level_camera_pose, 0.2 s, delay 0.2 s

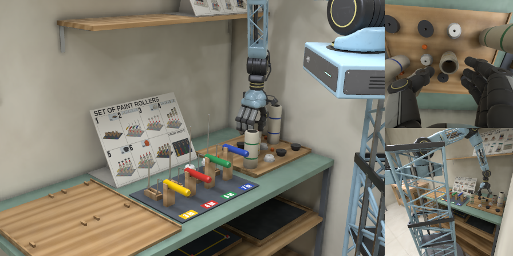R 272 626 1879, 0 100 0, -70 0 -71, 68, tips 0 -46 176, 30 44 178, 0 45 178, -30 44 178. Base. Camera 750, 0 32 95, 100 -1 0
R568657720500600500430500429068t500500500i500500500m500500500r500500500 B500500500

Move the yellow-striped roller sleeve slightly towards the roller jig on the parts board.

hold
